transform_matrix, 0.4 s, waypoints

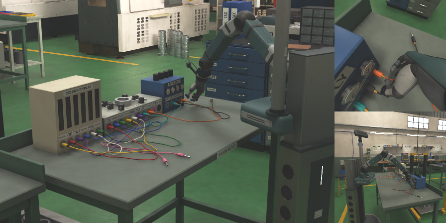R 703 53 44, 21 60 -77, 34 -78 -52, 14, tips 18 27 107, 17 68 108, 6 43 74. Base. Camera -1464 1602 767, 80 -52 -28, -55 -84 0
matrix: 0.915 0.343 0.213 0.703 0.154 -0.783 0.602 0.053 0.373 -0.519 -0.769 0.044; gripper: 0.014; thumb: 0.018 0.027 0.107; index: 0.017 0.068 0.108; middle: 0.006 0.043 0.074
base: 0.000 0.000 0.000

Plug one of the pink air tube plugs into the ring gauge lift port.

matrix: 0.891 0.421 0.169 0.658 0.246 -0.761 0.600 0.068 0.382 -0.493 -0.782 0.086; thumb: 0.017 0.027 0.107
